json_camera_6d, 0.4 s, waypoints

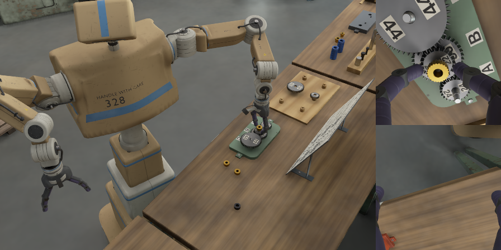R -402 242 1334, 6 72 69, 86 -39 32, 126, tips 0 -74 146, 0 74 147. L 312 10 1756, 6 72 69, -43 -61 67, 35, tips 0 26 146, 0 -26 146. Base. Camera 1308, -6 -72 -69
{"right": {"position": [-0.402, 0.242, 1.334], "rotation": [-0.502, -0.577, 0.644, 0.863, -0.388, 0.325], "gripper": 0.126, "thumb": [0.000, -0.074, 0.146], "index": [0.000, 0.074, 0.147]}, "left": {"position": [0.312, 0.010, 1.756], "rotation": [-0.902, 0.337, -0.270, -0.428, -0.608, 0.669], "gripper": 0.035, "thumb": [0.000, 0.026, 0.146], "index": [0.000, -0.026, 0.146]}, "base": [0.000, 0.000, 0.000]}

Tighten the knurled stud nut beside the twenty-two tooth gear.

{"right": {"position": [-0.403, 0.243, 1.334], "rotation": [-0.502, -0.577, 0.644, 0.862, -0.389, 0.324], "gripper": 0.126, "thumb": [0.000, -0.074, 0.146], "index": [0.000, 0.074, 0.147]}, "left": {"position": [0.312, 0.009, 1.756], "rotation": [-0.296, 0.680, -0.671, -0.953, -0.162, 0.255], "gripper": 0.025, "thumb": [0.000, 0.020, 0.146], "index": [0.000, -0.022, 0.146]}, "base": [0.000, 0.000, 0.001]}
